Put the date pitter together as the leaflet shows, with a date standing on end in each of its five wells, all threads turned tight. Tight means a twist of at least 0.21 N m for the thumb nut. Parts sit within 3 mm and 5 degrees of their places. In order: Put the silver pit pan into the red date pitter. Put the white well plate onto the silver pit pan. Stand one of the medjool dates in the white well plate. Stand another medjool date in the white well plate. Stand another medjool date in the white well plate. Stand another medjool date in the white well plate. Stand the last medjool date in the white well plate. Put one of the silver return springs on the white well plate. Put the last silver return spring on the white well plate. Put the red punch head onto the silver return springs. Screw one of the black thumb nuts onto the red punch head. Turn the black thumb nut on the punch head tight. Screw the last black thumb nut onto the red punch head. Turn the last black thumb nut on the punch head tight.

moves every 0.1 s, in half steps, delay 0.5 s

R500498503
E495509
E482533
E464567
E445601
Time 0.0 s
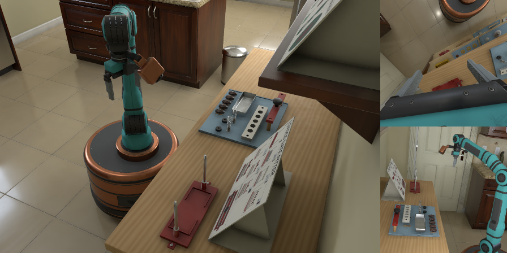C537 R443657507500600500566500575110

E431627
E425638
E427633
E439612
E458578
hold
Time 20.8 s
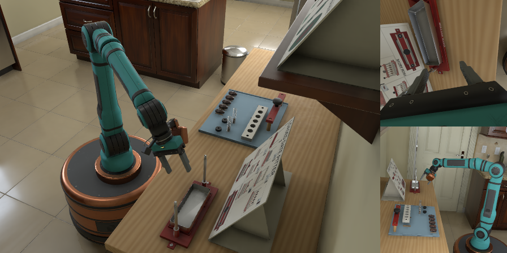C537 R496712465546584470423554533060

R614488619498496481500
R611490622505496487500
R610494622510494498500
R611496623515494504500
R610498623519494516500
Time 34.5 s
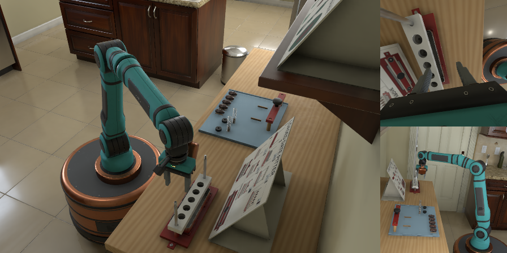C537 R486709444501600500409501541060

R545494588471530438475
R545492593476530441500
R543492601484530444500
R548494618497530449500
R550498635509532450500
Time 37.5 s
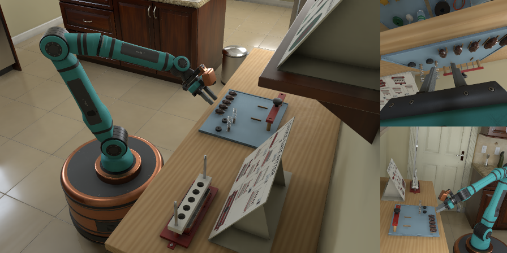C537 R532721586571562466542501591035

hold
R497498499
R497498497
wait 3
R504508500
R512518497502500499500
R519530493
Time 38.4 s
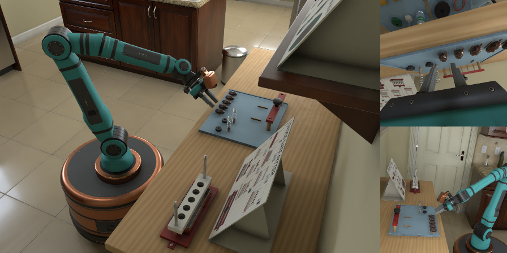C537 R532722585571562466542501591035

R523534492
R521530493
R519524493
R511512495499500498500
hold
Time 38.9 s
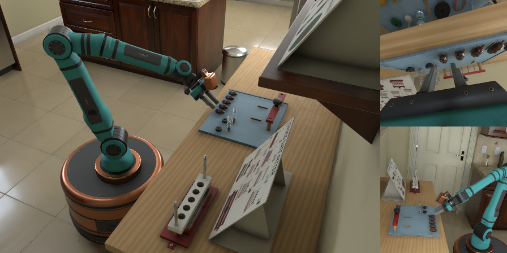C537 R534725585571562467542500591035

hold
R498498501500500500483
R498498501
hold
hold
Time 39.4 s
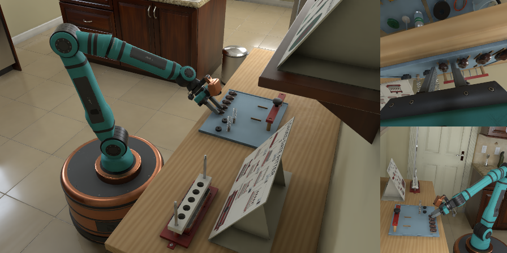C537 R538730583572561467542500591035

hold
R498498501500500500497
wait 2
R496486502
R495470503
R490442502
R485426496504502498500
R475432465516512492500
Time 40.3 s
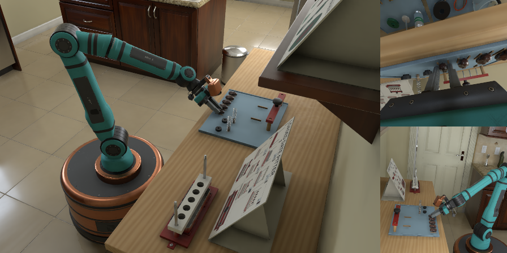C537 R538730583572562467542500591021

R468452431532526487500
R460474399543536483500
R458482384549542480500
R454486378551544480500
R454486375552544480500
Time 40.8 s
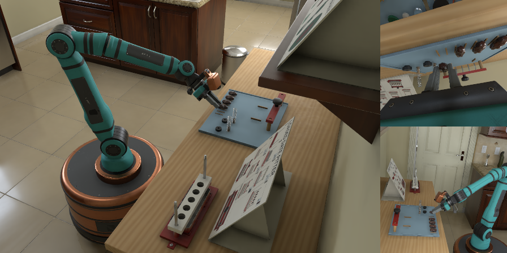C537 R535719582572562467544497590021

R454486374550546479500
R454486371547548476500
R452486371545552475500
R454486370543552476500
R455486370545552477500
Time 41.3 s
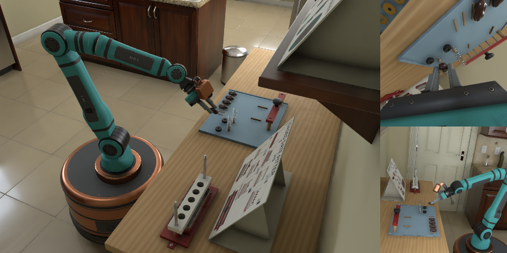C537 R526715557571564470564459565021

R455486370544552477500
R454488370543552476500
R452488370543550475500
R453486370543550472500
R453488371543550473500
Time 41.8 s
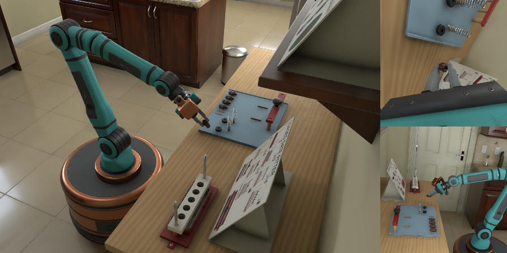C537 R517712529571562466570431518021

R454486372544552474500
R453488371545550474500
R454488372547550474500
R452490372548548474500
R455488373547546476500
